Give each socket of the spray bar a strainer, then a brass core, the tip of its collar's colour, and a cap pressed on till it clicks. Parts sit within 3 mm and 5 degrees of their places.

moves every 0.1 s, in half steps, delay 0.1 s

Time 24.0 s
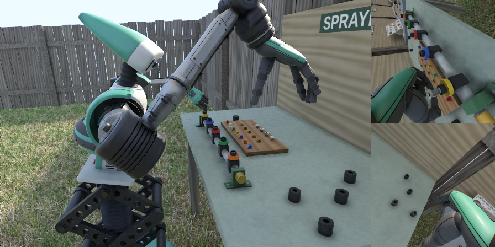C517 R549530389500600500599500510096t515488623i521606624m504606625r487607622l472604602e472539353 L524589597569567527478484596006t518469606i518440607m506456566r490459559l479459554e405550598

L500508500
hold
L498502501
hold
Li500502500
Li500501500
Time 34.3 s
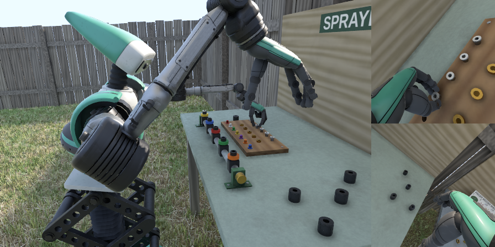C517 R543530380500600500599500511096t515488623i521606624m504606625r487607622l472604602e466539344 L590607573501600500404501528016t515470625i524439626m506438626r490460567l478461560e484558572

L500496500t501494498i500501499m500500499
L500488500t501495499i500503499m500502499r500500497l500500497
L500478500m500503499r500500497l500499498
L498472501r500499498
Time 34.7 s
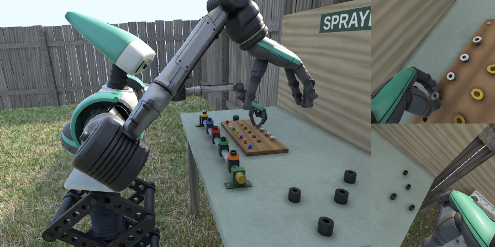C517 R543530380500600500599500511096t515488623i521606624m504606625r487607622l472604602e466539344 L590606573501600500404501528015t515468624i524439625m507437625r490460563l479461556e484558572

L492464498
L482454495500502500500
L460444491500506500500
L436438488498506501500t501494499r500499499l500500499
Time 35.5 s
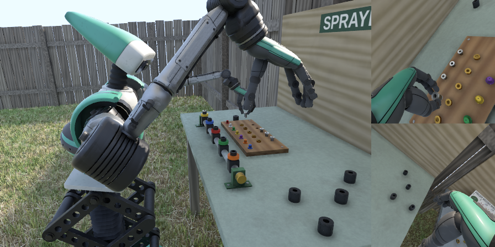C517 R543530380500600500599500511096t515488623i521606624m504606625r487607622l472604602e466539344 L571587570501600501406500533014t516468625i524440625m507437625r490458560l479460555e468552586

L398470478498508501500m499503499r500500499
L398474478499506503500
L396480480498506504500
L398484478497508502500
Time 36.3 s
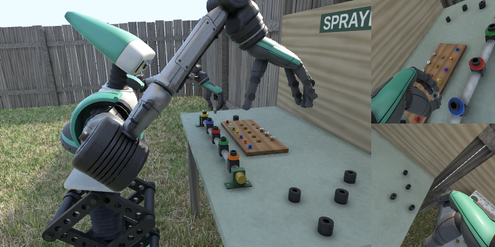C517 R543530380500600500599500511096t515488623i521606624m504606625r487607622l472604602e466539344 L530579562500600501409500541014t516467624i524439625m506437625r490458559l478459554e431549596

L471506493
L491502497498502501500
hold
hold
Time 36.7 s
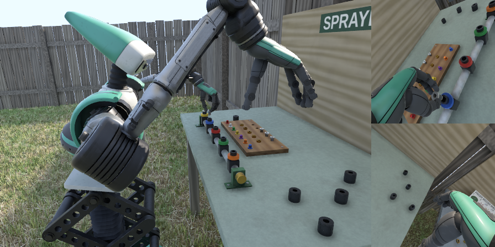C517 R543530380500600500599500511096t515488623i521606624m504606625r487607622l472604602e466539344 L525580561500600500410500543014t516467624i524439625m506437625r490458559l478459554e424548596

L498512501501500497500
L496526501503500493500
L496534501
L497534499
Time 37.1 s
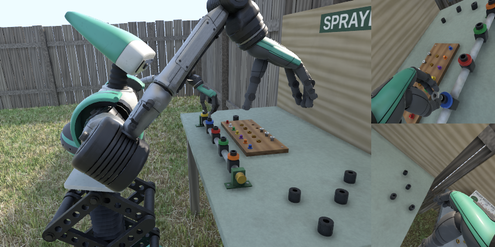C517 R543530380500600500599500511096t515488623i521606624m504606625r487607622l472604602e466539344 L525583561503600501410502543014t516467624i524439625m506437625r490458559l478459554e423548595

L498528501502500499500
L500520500
L500510500
Lt500495499i499504500m501504499
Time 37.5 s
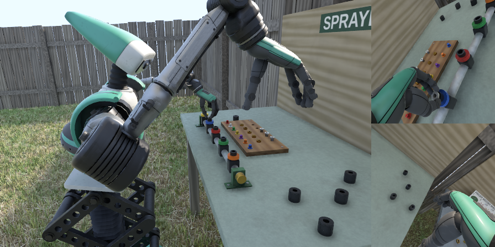C517 R543530380500600500599500511096t515488623i521606624m504606625r487607622l472604602e466539344 L525588561504600502410502543014t516467624i524439625m506437625r490458559l478459554e421548595

hold
hold
Lt500495499i499503499m500503499
Lt500498500i500501500m500501500
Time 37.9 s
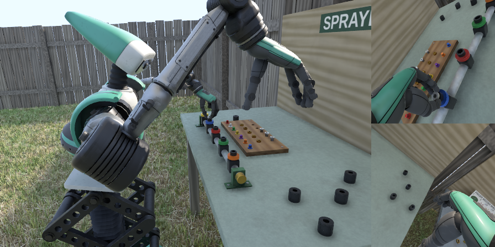C517 R543530380500600500599500511096t515488623i521606624m504606625r487607622l472604602e466539344 L525589561504600502410502543014t515468625i524440626m507438625r490458559l478459554e421548595

Lt501500500i500499500m500499500
Lt500501500i500498500m500498500
Lt500502500i500497500m500498500
Lt500502500i500497500m500497500
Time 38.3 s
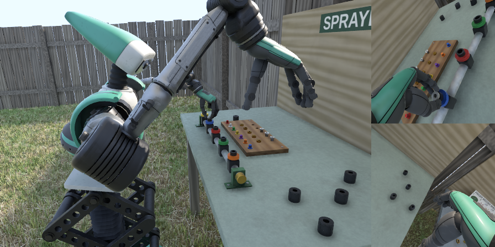C517 R543530380500600500599500511096t515488623i521606624m504606625r487607622l472604602e466539344 L525589561503600502410502543017t515470625i524438626m507436626r490458559l478459554e421548595

Lt500505500i500493500m500495500r500500501l500500501
Lt500510500i500489500m500490500r500502503l501502503
Lm500493500r500502503l501501504
Lt500505499i500495499r500502503l501501504
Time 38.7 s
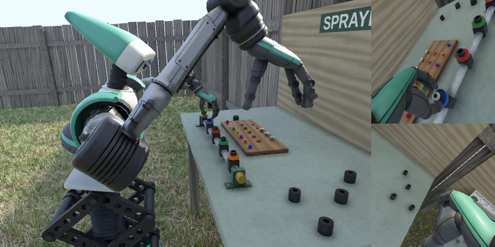C517 R543530380500600500599500511096t515488623i521606624m504606625r487607622l472604602e466539344 L525589561503600502410502543033t515477625i524429626m507428626r490460561l479460556e421548595

Lr500500502l500500502
Lr500500502l500500502
L500498500r500500502
L500488500r500500502
L502474499
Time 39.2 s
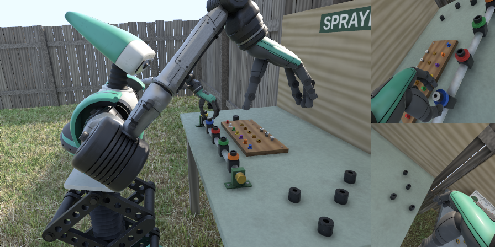C517 R543530380500600500599500511096t515488623i521606624m504606625r487607622l472604602e466539344 L525589561503600502410502543038t515479624i524426625m507426626r490460565l478461559e421548595

L510464500
L526464499498500501500
L555478499
L583496496
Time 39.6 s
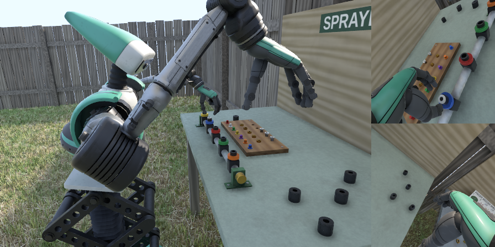C517 R543530380500600500599500511096t515488623i521606624m504606625r487607622l472604602e466539344 L527583561503600501410502543038t515479624i524426625m507426626r490460566l479461559e424548596

L598514498
L601524498501500502500e600508489
L600532497
L600534497500500500500
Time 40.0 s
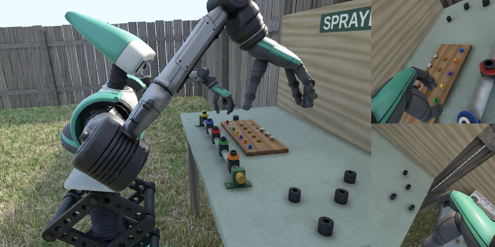C517 R543530380500600500599500511096t515488623i521606624m504606625r487607622l472604602e466539344 L545584561501600501410501544038t515480624i524426625m507426626r490460566l479461559e443551595

L597540496
L597540499
L597542499
L597540499500498500500e587510450
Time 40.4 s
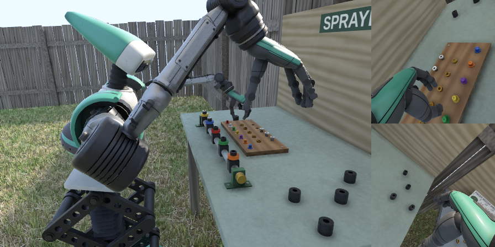C517 R543530380500600500599500511096t515488623i521606624m504606625r487607622l472604602e466539344 L565592559500600500410500544038t515480624i524426625m507426626r490460566l479461559e462553589

L594538498e586508441
L589532499e585504434
L574524498
L555514499502500499500
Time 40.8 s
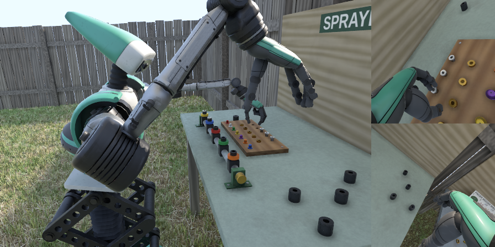C517 R543530380500600500599500511096t515488623i521606624m504606625r487607622l472604602e466539344 L585599559499600499410499543038t515480624i524426625m507426626r490460566l479461559e480555576

L530506501
hold
hold
hold
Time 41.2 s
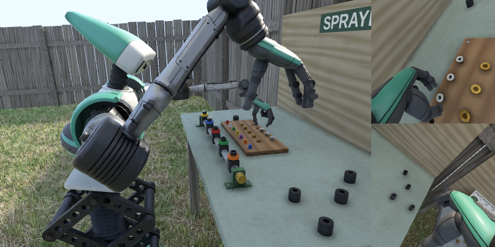C517 R543530380500600500599500511096t515488623i521606624m504606625r487607622l472604602e466539344 L592601558499600500410499543038t515480624i524426625m507426626r490460566l479461559e488556568

L498514501499500498500t500498500i500502500m499504499
L500526500501500497500t500496500i500504500m499506499
L498528501i500504500m500505500
L498520501t500497500i500504500m500504500
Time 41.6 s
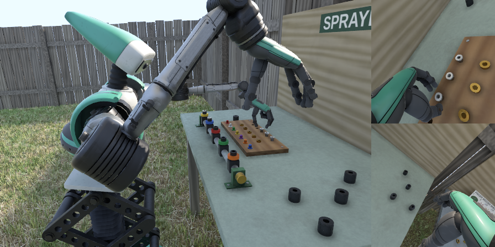C517 R543530380500600500599500511096t515488623i521606624m504606625r487607622l472604602e466539344 L592604558500600500410500544034t515478624i524428625m506430625r490460566l479461559e487557569

Lt500497500i500504500m500504500
L500504500i500504500m500505500
Lt499497500i500504500m500504500
Lt499497500i500504500m500504500
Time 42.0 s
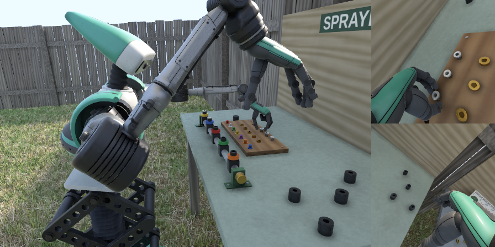C517 R543530380500600500599500511096t515488623i521606624m504606625r487607622l472604602e466539344 L592607558501600500410500543025t516474624i524433625m506435625r490460566l479461559e487558569

Lt500497500i500504500m500505500
Lt500496500i500504500
Lt500496500i500504500m500505500
Lt500501500i500504500m500499500
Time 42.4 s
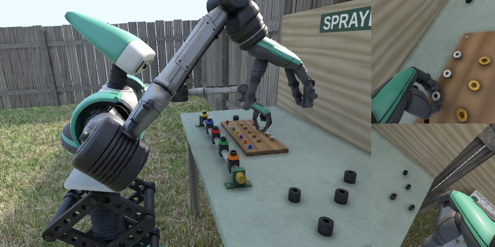C517 R543530380500600500599500511096t515488623i521606624m504606625r487607622l472604602e466539344 L592607558501600500410500543017t515471624i524438625m506440625r490460566l479461559e487558569

L499498498t500499500i499500500m500501500
L499494498t501494498i499501499m500503498r500499499l500500499
L500488500t501494499i499500500m500503499r500500497l500500497
L500480500i500502500
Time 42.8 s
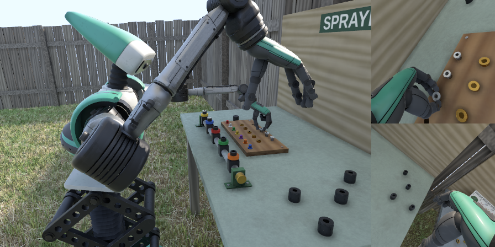C517 R543530380500600500599500511096t515488623i521606624m504606625r487607622l472604602e466539344 L592607558501600500410500543016t515471624i524439625m506441625r490460566l478461559e487558569

L498472501r500500497
L492462496500502500500t500496499i500503499r500499498l501500498
L482454491
L458446478500504500500
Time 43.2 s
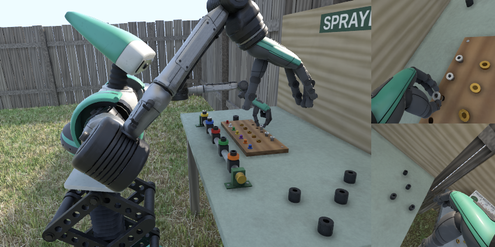C517 R543530380500600500599500511096t515488623i521606624m504606625r487607622l472604602e466539344 L591601558501600500410500544015t515470624i524439626m506441625r490460562l478460556e486556570

L434442468
L418448459498504501500e433480558
L409456453t500495499m500503499r500499499l500499499
L405466451498504501500t500494499r500499498
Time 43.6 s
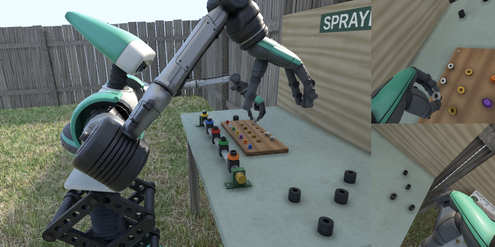C517 R543530380500600500599500511096t515488623i521606624m504606625r487607622l472604602e466539344 L580590552501600501411501546015t515470624i524439625m506441625r490459561l479460555e476553580

L404470449498504501500
L403474451499504503500l500500499
L402478449499504503500
L402480449499504503500
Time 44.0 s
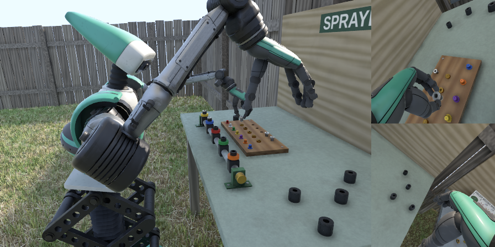C517 R543530380500600500599500511096t515488623i521606624m504606625r487607622l472604602e466539344 L560584543501600500412501548014t515470624i524439625m506441626r490459560l479459554e463551589

L402482449497504502500e443488520
L405486451497504502500
L411488452499504503500
L428494462499504503500
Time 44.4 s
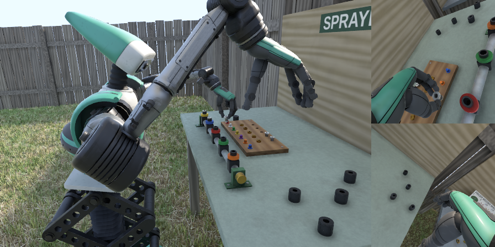C517 R543530380500600500599500511096t515488623i521606624m504606625r487607622l472604602e466539344 L540580533501600500413501550014t515470624i524439625m506441626r490459559l478460554e450549593

L447496473
L473500485
hold
L499500498
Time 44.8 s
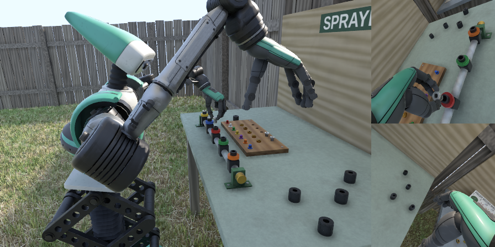C517 R543530380500600500599500511096t515488623i521606624m504606625r487607622l472604602e466539344 L529580527501600500414501551014t515470624i524439625m506441626r490459559l478460554e445549595

L500498500
L500498500499502503500
L504502502497500507500
L507506503496500512500
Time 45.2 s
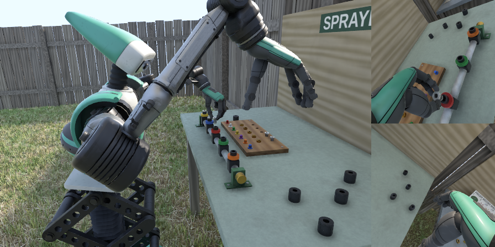C517 R543530380500600500599500511096t515488623i521606624m504606625r487607622l472604602e466539344 L528579527500600499414500552014t515470624i524439625m506441626r490459559l478460554e445549594

L506514501
L503522501
L500528500
L498530501500500500500
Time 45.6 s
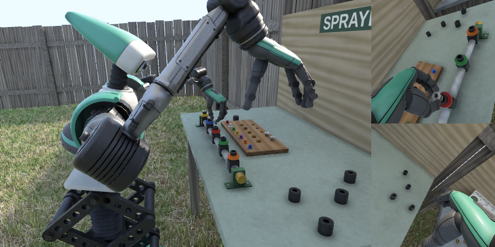C517 R543530380500600500599500511096t515488623i521606624m504606625r487607622l472604602e466539344 L529582527494600498415496552014t515470624i524439625m506441626r490459559l478460554e447549594

L498528501
L500522500
L500512500
hold
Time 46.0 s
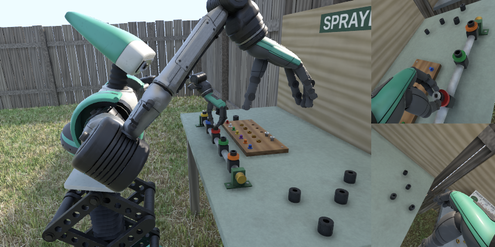C517 R543530380500600500599500511096t515488623i521606624m504606625r487607622l472604602e466539344 L529588527494600498415496552014t515469624i524439625m506441626r490459559l478460554e446551594

hold
Lt500497500i500501500m500501500
Lt500501500i500501500m500501500
Li500499500m500499500
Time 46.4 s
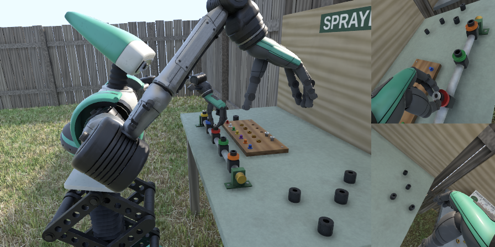C517 R543530380500600500599500511096t515488623i521606624m504606625r487607622l472604602e466539344 L529588527494600498415496552015t515470625i524439625m506441625r490459559l478460554e446551594

Lt500501500i500498500m500498500
Lt500501500i500497500m500497500
Lt500502500i500496500m500496501
Lt500508500i500492500m500487501r500500502l500500502
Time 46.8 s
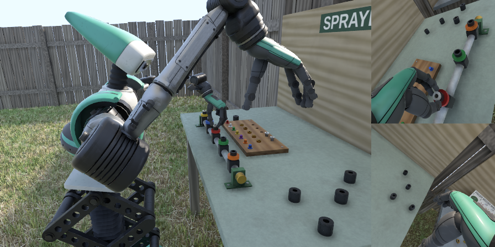C517 R543530380500600500599500511096t515488623i521606624m504606625r487607622l472604602e466539344 L529588527494600498415496552018t515472625i524437626m506441624r490459559l478460554e446551594

Lt500508500i500490500m500482501r500501504
Lm500487500r500501505
Lm500496500r500501503l500500502
Lm500502500r500500502
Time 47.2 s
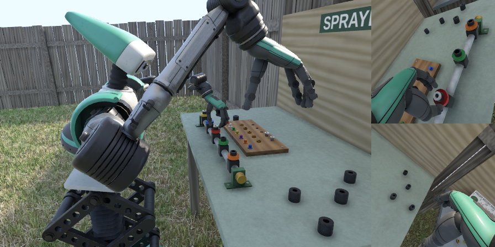C517 R543530380500600500599500511096t515488623i521606624m504606625r487607622l472604602e466539344 L529589527494600498415496552038t515479625i524427626m506425625r490459563l478460556e446551594

Lr500500502l500500502
L500492500
L500480500l501501502
L508472502
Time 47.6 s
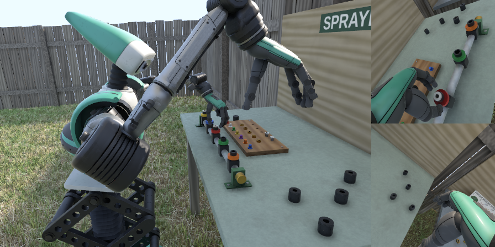C517 R543530380500600500599500511096t515488623i521606624m504606625r487607622l472604602e466539344 L529588527494600498415496552039t515480625i524426626m506426625r490460566l478460558e446551594

L526474506
L553486514
L581504522501500497500e550496485
L600522526
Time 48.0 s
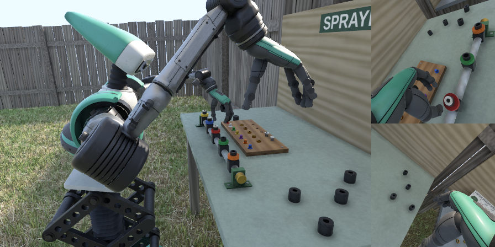C517 R543530380500600500599500511096t515488623i521606624m504606625r487607622l472604602e466539344 L537584529494600498415496552039t515480625i524426626m506427625r490460566l479461559e451550593

L607530528502500496500
L607538528502500496500
L607538528501498494500
L605540529501498494500
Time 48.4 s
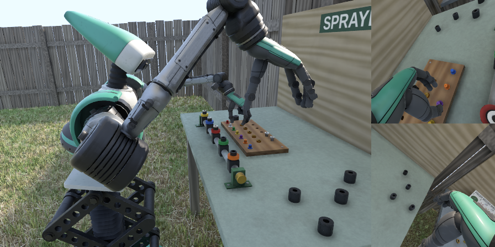C517 R543530380500600500599500511096t515488623i521606624m504606625r487607622l472604602e466538344 L559590534495600498415497552039t515480625i524426626m506427625r490460566l479461559e464552588

L606540531e570512454
L605540529504500495500e572510446
L603536526e572512436
L589528523e564510431
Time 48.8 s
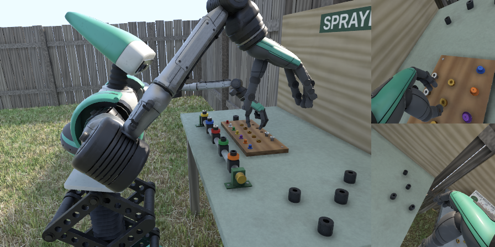C517 R543530380500600500599500511096t515488623i521606624m504606625r487607622l472604602e466539344 L580598540497600499414498552039t515480625i524426626m506427625r490460566l479461559e479555578

L570520520501498494500e551506440
L544510514
L519504506
hold
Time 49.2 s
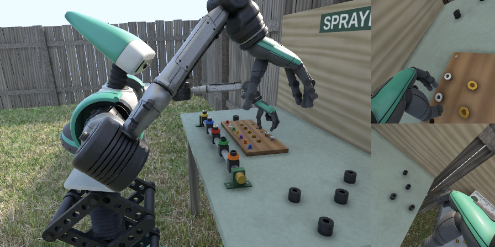C517 R543530380500600500599500511096t515488623i521606624m504606625r487607622l472604602e466539344 L593601543499600499414500551039t515480625i524426626m506427625r490460566l479461559e490556565

L500500500502500499500
hold
L500506500t500494500i500506500m500505500
L502518499502500499500
